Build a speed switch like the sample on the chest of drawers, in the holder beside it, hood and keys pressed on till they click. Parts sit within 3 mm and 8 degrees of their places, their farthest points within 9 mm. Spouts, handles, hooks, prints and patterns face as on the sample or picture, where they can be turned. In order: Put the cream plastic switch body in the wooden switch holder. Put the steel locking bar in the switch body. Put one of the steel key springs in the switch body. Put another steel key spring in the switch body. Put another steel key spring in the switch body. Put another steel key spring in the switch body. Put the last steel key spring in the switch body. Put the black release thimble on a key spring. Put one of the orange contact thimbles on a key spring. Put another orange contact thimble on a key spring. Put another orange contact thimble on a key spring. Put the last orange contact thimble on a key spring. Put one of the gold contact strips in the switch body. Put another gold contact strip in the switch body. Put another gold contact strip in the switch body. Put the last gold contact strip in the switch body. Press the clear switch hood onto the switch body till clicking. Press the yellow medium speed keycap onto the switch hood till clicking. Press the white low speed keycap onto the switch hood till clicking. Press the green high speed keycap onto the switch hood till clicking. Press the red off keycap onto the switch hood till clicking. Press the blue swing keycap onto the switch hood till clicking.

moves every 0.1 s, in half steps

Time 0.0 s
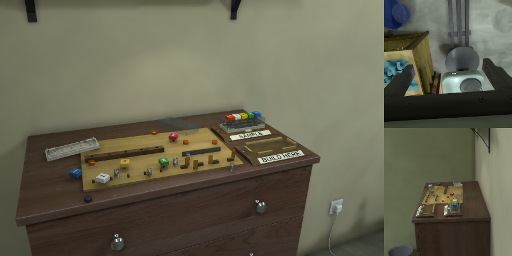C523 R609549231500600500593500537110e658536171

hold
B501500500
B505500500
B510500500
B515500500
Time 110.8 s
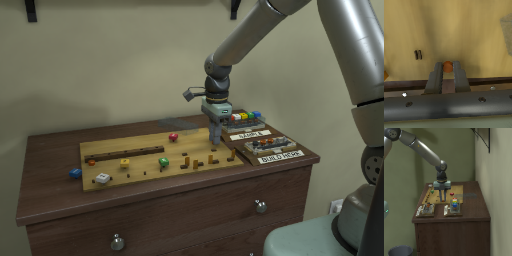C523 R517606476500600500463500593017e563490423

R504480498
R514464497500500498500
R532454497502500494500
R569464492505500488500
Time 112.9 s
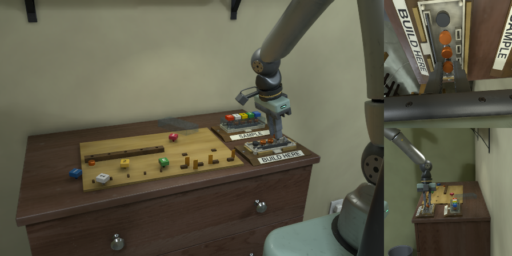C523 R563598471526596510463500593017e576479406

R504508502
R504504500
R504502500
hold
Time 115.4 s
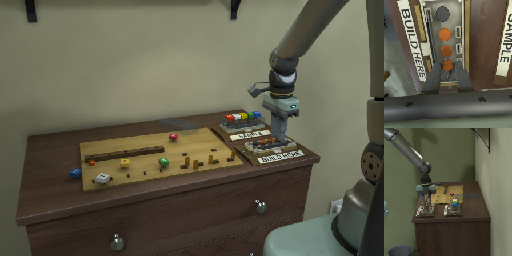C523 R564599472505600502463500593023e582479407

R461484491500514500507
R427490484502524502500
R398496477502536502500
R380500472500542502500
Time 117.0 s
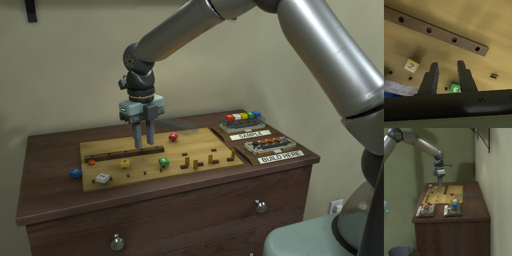C523 R464596448502600500573499568030e534498408

R374502471500544502500
R382504474500540502500
R398506477502536502500
R431508484502524504500
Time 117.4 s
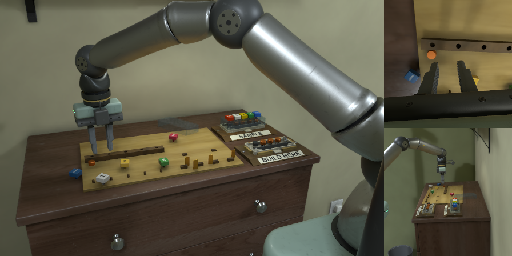C523 R438597442501600500591499542030e517514406

R463506491500512504500
R486502499
hold
R500500500500500500500
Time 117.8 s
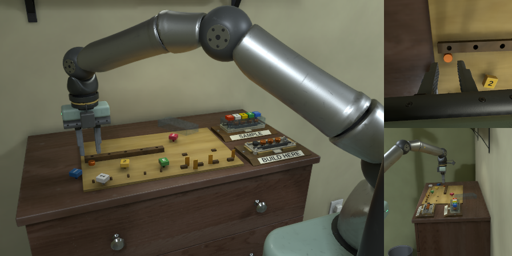C523 R433598441500600500593500537030e514518406

hold
hold
R500510502
R500520502
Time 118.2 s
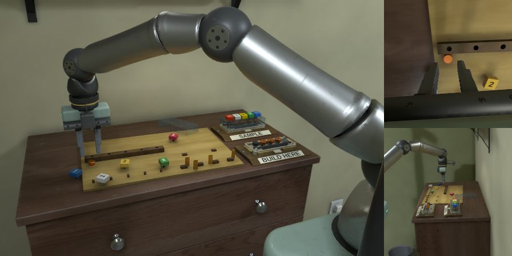C523 R433600441500600500593500537030e514518406

R500528500
R500530500
R500524500
R500514500
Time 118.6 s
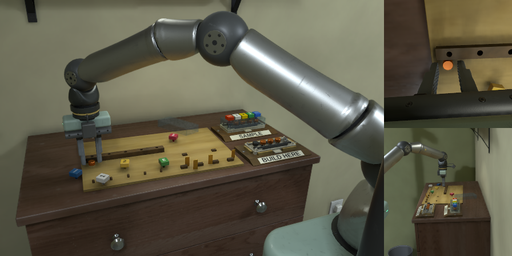C523 R433605441500600500593500537030e513520406

R500506500
hold
hold
R500500500500500500481
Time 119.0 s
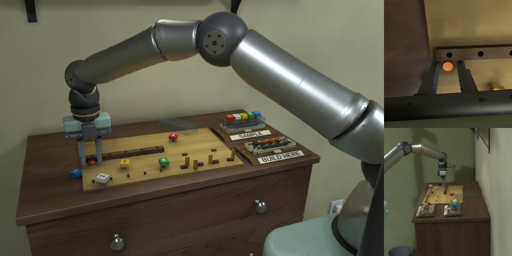C523 R433606441500600500593500537030e512520406

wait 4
R500500500500500500493
hold
hold
R500490500
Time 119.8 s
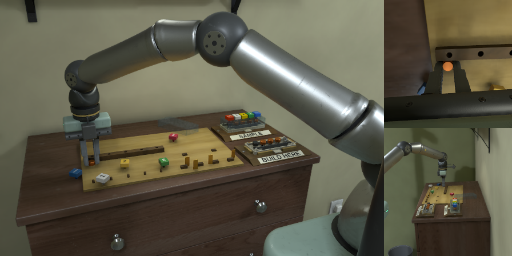C523 R433606441500600500593500537017e512520406

R502478500
R508462503500498500500
R520454506500494498500
R549466512500484496500
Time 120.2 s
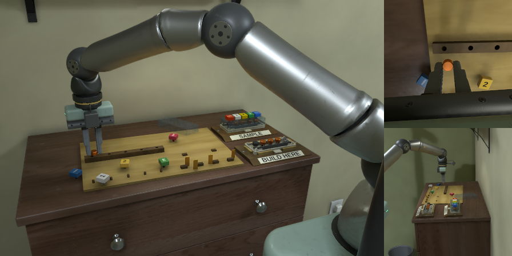C523 R436597442501600500591499541017e515516406

R581484519502472496500
R606494525502464494500
R620496528501460492500
R624500528499460492500
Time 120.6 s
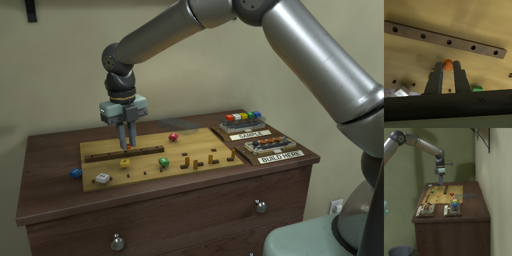C523 R460596448505600502576495564017e528502407

R624500528501460490500
R622500528501460490500
R624498528499460490500
R626498531497460490500
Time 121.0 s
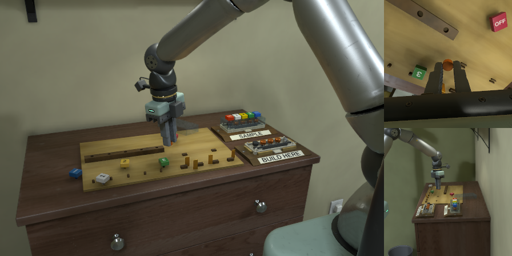C523 R488596454510599504553491585017e543491408

R622500530497460490500
R622500528497458490500
R624498528497458492500
R624498528497460492500
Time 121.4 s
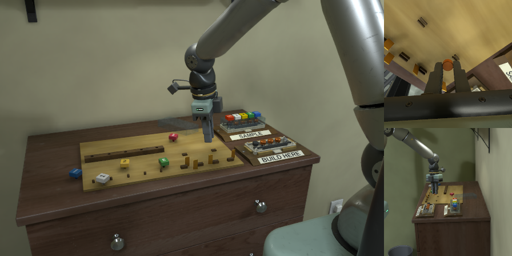C523 R516596461515599506523491597017e557484407

R622500528497460490500
R622500530497460488500
R624500530495460488500
R624500528495460490500
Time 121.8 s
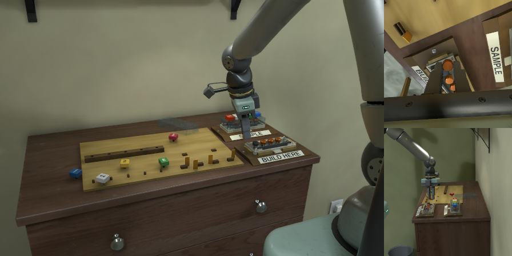C523 R543596467521597508491493599017e568480406

R622498528495460490500
R612498525493464489500
R594500524495468492500
R563502515497478494500
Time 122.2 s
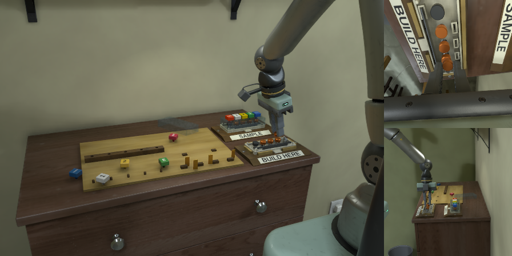C523 R566596473525596510466499594017e576478405

R534500507498490496500
R512500503
hold
hold
hold
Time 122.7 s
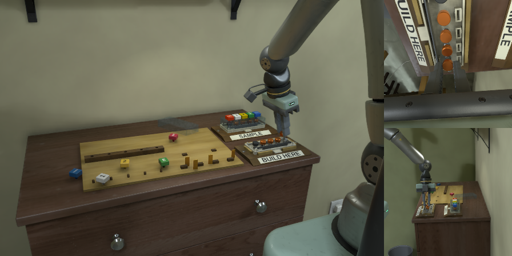C523 R569596473526596510464500593017e577478405

R502502502
R504504502
R508506503
R508508503
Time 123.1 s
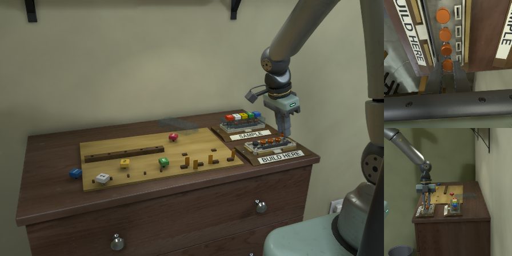C523 R570597474525596510464500593017e578478406

R506508502500498500500
R504508500
R504506500500500500500
R502504502
